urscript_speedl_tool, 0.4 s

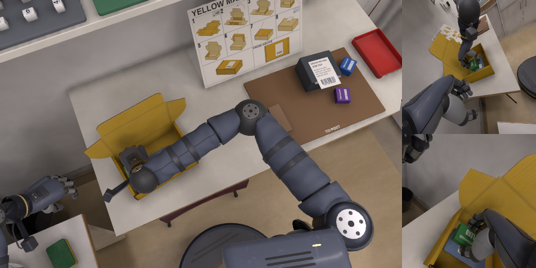R -208 993 260, 0 100 0, -53 0 85, 38, tips 15 18 124, 21 72 125, 4 72 125, -12 71 122, -28 72 109. L -379 917 144, 1 100 0, -67 1 -74, 31, tips 15 -24 124, 21 -70 126, 4 -69 125, -13 -70 122, -28 -72 109. Base. Camera 1945, 0 94 35, 100 0 0

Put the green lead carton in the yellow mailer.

speedl(in_tool([-0.004, -0.002, 0.102, 0.00, 0.00, 0.00]), a=5) # right
rq_move(193) # right
set_thumb([0.000, 0.000, 0.000]) # right
set_index([0.000, 0.000, 0.000]) # right
set_middle([0.000, 0.000, 0.000]) # right
set_ring([0.000, 0.000, 0.000]) # right
set_little([0.002, -0.004, 0.000]) # right
speedl(in_tool([0.000, 0.000, 0.000, 0.00, 0.00, 0.00]), a=5) # left
rq_move(173) # left
set_thumb([0.000, 0.000, 0.000]) # left
set_index([0.000, 0.000, 0.000]) # left
set_middle([0.000, 0.000, 0.000]) # left
set_ring([0.000, 0.000, 0.000]) # left
set_little([0.000, 0.000, 0.000]) # left
set_base([0.000, 0.000, 0.000])
